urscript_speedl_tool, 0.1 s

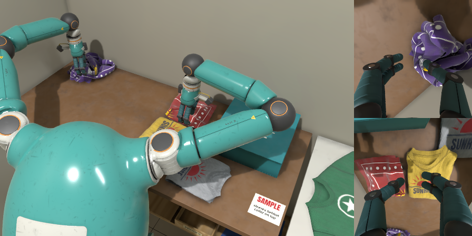R 44 789 869, -3 100 9, -48 6 -88, 35, tips 0 -27 145, 12 26 147, -12 26 146. L -423 817 1218, 2 100 8, -7 -8 99, 41, tips 0 30 145, 12 -29 147, -12 -29 147. Base. Camera 897, 0 68 74, 100 0 0

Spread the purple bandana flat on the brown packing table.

speedl(in_tool([0.000, 0.000, 0.000, 0.00, 0.00, 0.00]), a=5) # right
rq_move(184) # right
set_thumb([0.000, 0.000, 0.000]) # right
set_index([0.000, 0.000, 0.000]) # right
set_middle([0.000, 0.000, 0.000]) # right
speedl(in_tool([0.016, 0.021, 0.041, 0.17, 0.02, 0.42]), a=5) # left
rq_move(172) # left
set_thumb([0.000, 0.000, 0.000]) # left
set_index([0.000, 0.000, 0.000]) # left
set_middle([0.000, 0.000, 0.000]) # left
set_base([0.000, 0.000, 0.00])
